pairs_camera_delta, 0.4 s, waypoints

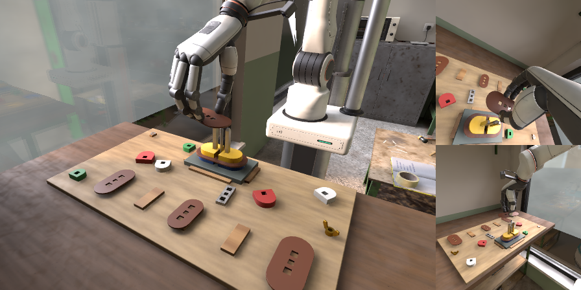R -21 -80 575, -3 89 46, -78 27 -57, 42, tips 20 34 176, 30 95 178, 6 100 177, -18 92 173, -40 96 155. Base. Camera 380, 1 -88 -47

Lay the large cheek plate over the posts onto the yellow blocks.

position x=+33 y=-12 z=+27 rotation rx=+0.3 ry=-16.1 rz=-9.3 grip=-15 thumb thumb_x=+2 thumb_y=+11 thumb_z=-2 index index_x=-1 index_y=-8 index_z=-2 middle middle_x=+0 middle_y=-2 middle_z=+0 ring ring_x=+0 ring_y=+0 ring_z=+0 little little_x=+0 little_y=+0 little_z=+0 | base forward=+0 left=+0 turn_left=+0.0
